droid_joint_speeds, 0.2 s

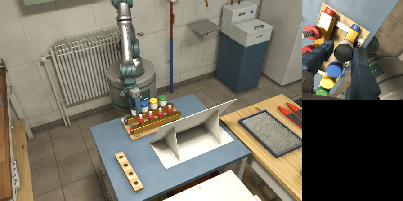R joints 19 17 135 0 28 -123, 377 -122 969, 0 0 -100, -97 -24 0, 51. Torso joints 226. Base. Camera 1544 -451 1973, -73 28 -63, 39 92 -5

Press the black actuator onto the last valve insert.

[0.00, 0.00, 0.00, 0.00, 0.00, 0.00, 0.41, 0.000, 0.000, 0.000, 0.00]
